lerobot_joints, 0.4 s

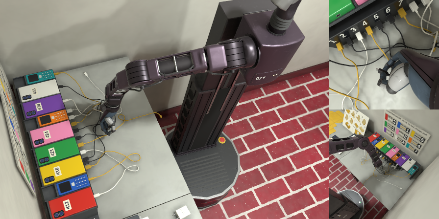R joints -36 77 -77 70 -82 -46 -33, 13 -560 62, 80 13 -59, -45 -53 -72, 0, tips 15 33 90, 15 48 92, 6 37 53, -9 36 47, -18 35 43. Torso joints 839. Base. Camera 716 -735 1450, -46 27 -84, 32 94 12
{"j1.pos": -36.0, "j2.pos": 76.6, "j3.pos": -77.2, "j4.pos": 69.5, "j5.pos": -82.5, "j6.pos": -45.7, "j7.pos": -32.8, "grip.pos": 0, "thumb_x.pos": 14.9, "thumb_y.pos": 33.0, "thumb_z.pos": 89.9, "index_x.pos": 15.3, "index_y.pos": 48.1, "index_z.pos": 91.6, "middle_x.pos": 5.7, "middle_y.pos": 37.4, "middle_z.pos": 53.0, "ring_x.pos": -8.7, "ring_y.pos": 35.6, "ring_z.pos": 47.0, "little_x.pos": -18.1, "little_y.pos": 34.7, "little_z.pos": 42.6, "t1.pos": 839.2, "forward.pos": 0.0, "left.pos": 0.0, "turn_left.pos": 0.0}

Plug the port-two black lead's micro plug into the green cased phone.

{"j1.pos": -37.5, "j2.pos": 74.1, "j3.pos": -76.7, "j4.pos": 64.3, "j5.pos": -86.1, "j6.pos": -54.7, "j7.pos": -13.4, "grip.pos": 0, "thumb_x.pos": 17.7, "thumb_y.pos": 49.3, "thumb_z.pos": 78.8, "index_x.pos": 19.3, "index_y.pos": 31.8, "index_z.pos": 80.4, "middle_x.pos": 5.7, "middle_y.pos": 37.4, "middle_z.pos": 52.9, "ring_x.pos": -8.9, "ring_y.pos": 35.8, "ring_z.pos": 46.7, "little_x.pos": -17.5, "little_y.pos": 33.9, "little_z.pos": 43.2, "t1.pos": 839.2, "forward.pos": 0.1, "left.pos": -0.1, "turn_left.pos": 0.0}
